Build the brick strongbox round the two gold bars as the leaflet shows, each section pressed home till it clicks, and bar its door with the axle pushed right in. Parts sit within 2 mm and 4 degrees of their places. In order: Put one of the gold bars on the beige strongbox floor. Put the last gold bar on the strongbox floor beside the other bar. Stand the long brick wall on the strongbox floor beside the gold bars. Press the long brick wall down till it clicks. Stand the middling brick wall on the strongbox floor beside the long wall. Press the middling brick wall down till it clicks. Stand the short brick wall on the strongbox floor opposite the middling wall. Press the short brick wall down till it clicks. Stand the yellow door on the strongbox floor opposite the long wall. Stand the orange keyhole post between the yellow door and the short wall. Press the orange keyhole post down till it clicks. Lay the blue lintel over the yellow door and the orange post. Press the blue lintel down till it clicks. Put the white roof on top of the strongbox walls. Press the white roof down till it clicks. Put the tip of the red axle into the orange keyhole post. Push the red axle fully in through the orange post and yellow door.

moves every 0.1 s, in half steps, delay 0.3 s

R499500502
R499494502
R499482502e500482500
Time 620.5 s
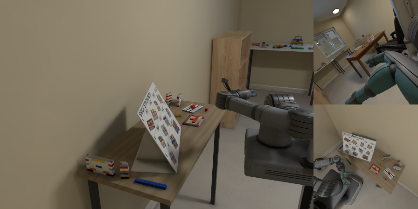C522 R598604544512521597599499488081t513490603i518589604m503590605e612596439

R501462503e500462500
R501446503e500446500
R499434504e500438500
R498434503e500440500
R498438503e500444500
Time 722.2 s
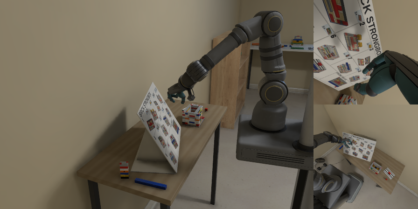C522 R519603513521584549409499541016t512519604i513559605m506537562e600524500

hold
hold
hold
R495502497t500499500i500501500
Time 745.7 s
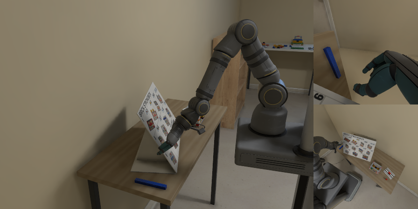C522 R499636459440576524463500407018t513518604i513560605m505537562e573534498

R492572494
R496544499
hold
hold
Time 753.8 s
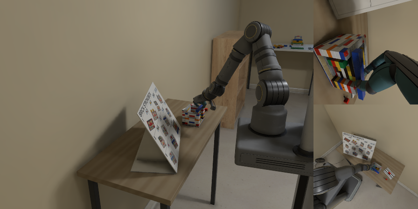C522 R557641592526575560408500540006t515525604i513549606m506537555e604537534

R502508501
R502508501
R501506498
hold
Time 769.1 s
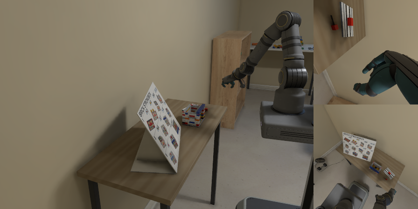C522 R607629642524576561408498539017t513519604i513560605m505537562e652528571

hold
R483512501489502505500t500498500i500502500
R461526501478504512500
R436538506463506524500
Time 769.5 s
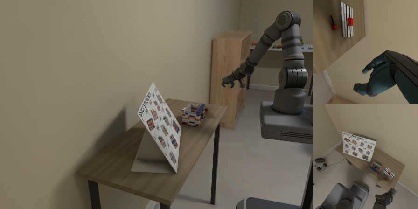C522 R607629641524575561408498539017t513519604i513560605m505537562e652528571

R420542512451508530500
R413538519441510535500
R410532527437510538500
R413524531437510538500
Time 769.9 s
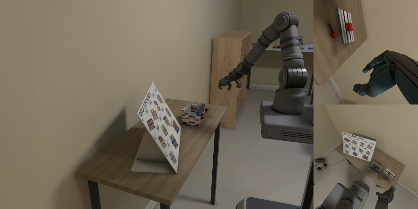C522 R599634642518587547409496542020t513517604i513561605m505537562e651532578

R415520535437510538500
R419518535437510538500
R422518535436510539500
R428522534436510539500
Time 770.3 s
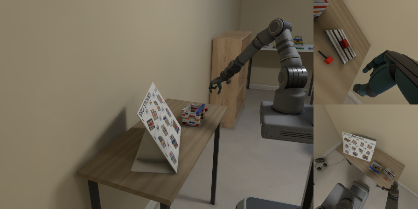C522 R584639645500599513413494549020t513517604i513561605m505537562e650541589

R431526531438510540500
R437530526439510539500
R444534520440510537500
R451538513447510532500
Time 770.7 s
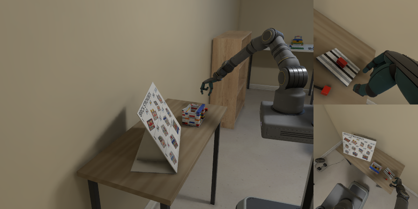C522 R572642649482596481417495555020t513517604i513561605m505537562e647551598

R456542505455510528500
R466540494468506520500
R472536489480504513500
R483524489
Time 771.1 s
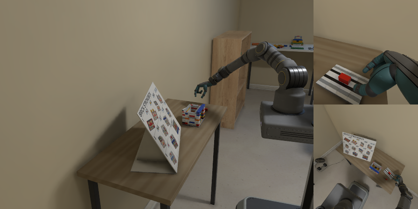C522 R563647651462580453421499561020t513517604i513561605m505537562e644569606

hold
R497504498
hold
hold
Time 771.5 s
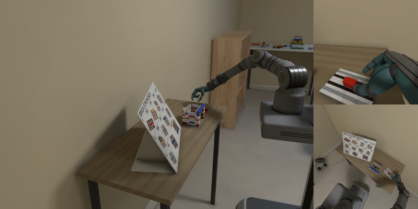C522 R558652650456571445422500563020t513517604i513561605m505537562e642580608

hold
R492512490
R484524480
R478532471
R477532473
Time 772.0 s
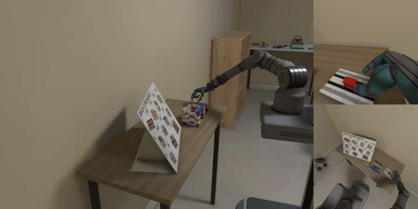C522 R558653649456571445422500563020t513517604i513561605m505537562e642580608

R480528475
R486524481
R491514489
hold
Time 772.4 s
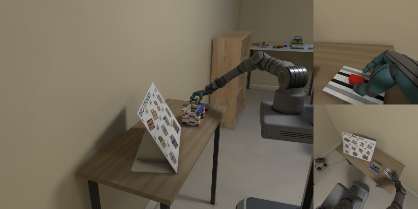C522 R555658645456571445422500563020t513517604i513561605m505537562e641582608

R497502498
hold
hold
hold
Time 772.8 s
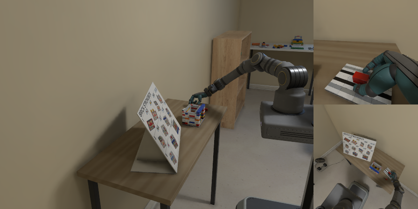C522 R553660644456571445422500563020t513517604i513561605m505537562e640584608

Rt500503500i500497500
Rt500505500i500495500
Rt500505500i500495500
Rt500505500i500495500
Rt500504500i500495500
Rt500504500i500495500
Rt500504500i500495500
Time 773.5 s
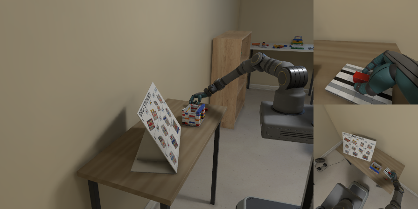C522 R553660643456571445422500563014t513521604i513558605m505537562e640584608

Rt500504500i501494500
Rt500501500i500497500
Rt500504499i501495498
Rt500508498i501492497m500500498
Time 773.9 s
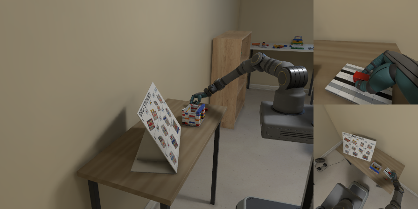C522 R553660643456571445422500563007t513525604i513552606m505537562e640584608

Rt501511496i502490496m500500497
R500494500
R501474498t501511497i502489497m500500497
R499444497
R496410488m500500497
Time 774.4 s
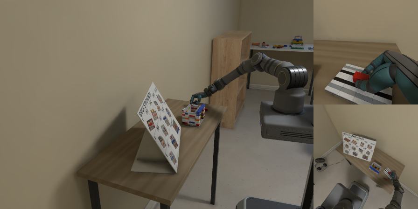C522 R553660643456571445422500563005t513526604i513550605m505537561e640584608

R493386474500496500500
R486386441500490500500
R481402409500484500500i501489496m500500498
R477436379500476500500e503424471
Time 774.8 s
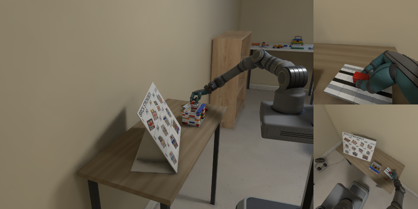C522 R553653643456571445422500563004t513526604i514550606m505537558e641578608

R475462364500470500500
R472478357500468500500t502511497m500500498
R471484361498472499500
R474492375497480501500
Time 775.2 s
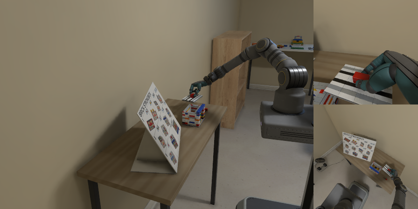C522 R550636628461571442417500556005t513526604i513550606m505537555e643561602

R480502396498486499500
R489516426
R496526455500496500500
R500524478
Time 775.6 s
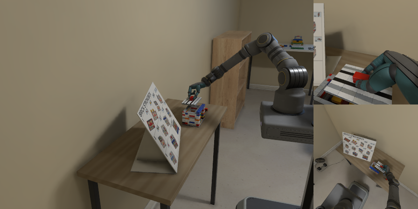C522 R546634608469571437410500544005t513526604i513550606m505537553e642557600

hold
hold
hold
hold
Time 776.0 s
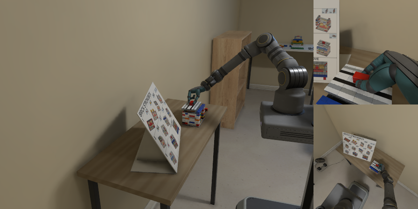C522 R545637598471571436409500541005t513526604i513550606m505537553e642558601

R504502501
R507506500502502501500
R508508498
R507508497502502501500
R505506496
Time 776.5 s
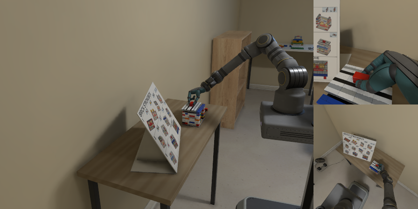C522 R545638598471571436409500541005t513526604i513550606m505537553e642558601

R502504497
hold
hold
R501502503
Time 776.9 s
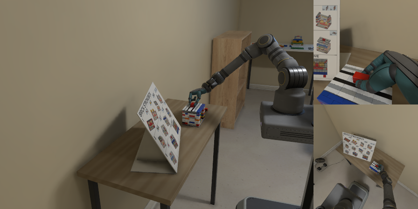C522 R547639598470571436409499542005t513526604i513550606m505537553e644559602

R504502505
hold
R502500504
R500500500
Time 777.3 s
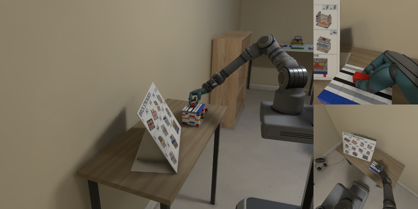C522 R547640598470571437409499542005t513526604i513550606m505537553e644560602

R498500496
hold
hold
R500500500
R501500503
